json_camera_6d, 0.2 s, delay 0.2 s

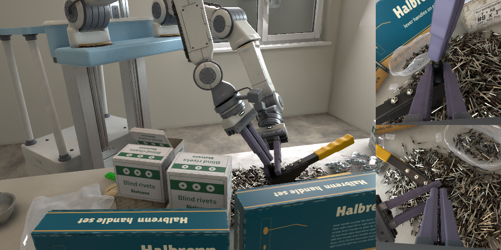R 189 80 669, 58 80 12, -68 56 -48, 2. L 208 111 682, -18 71 -68, -87 21 45, 14. Camera 1144, -5 -93 -36
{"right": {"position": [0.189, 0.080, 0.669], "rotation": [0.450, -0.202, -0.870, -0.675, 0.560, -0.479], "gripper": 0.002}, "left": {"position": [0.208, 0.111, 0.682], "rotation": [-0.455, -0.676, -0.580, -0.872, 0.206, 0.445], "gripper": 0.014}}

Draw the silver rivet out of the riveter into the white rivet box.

{"right": {"position": [0.182, 0.063, 0.661], "rotation": [0.449, -0.202, -0.870, -0.677, 0.559, -0.479], "gripper": 0.000}, "left": {"position": [0.210, 0.120, 0.686], "rotation": [-0.459, -0.675, -0.577, -0.870, 0.209, 0.447], "gripper": 0.000}}
